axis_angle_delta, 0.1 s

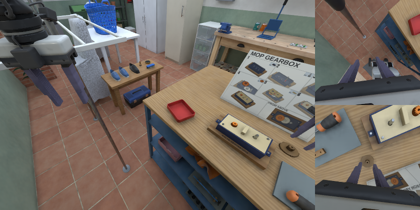R 411 -562 933, 0 0 -100, 98 21 0, 43. L 410 270 1129, 0 0 -100, 17 -98 0, 64. Camera 152 3 1370, 71 2 -70, 3 -100 0

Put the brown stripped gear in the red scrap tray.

right position: 0.0 0.0 -2.6; rotation: -0.16 -0.99 0.01 0.1
left position: 0.0 0.0 0.0
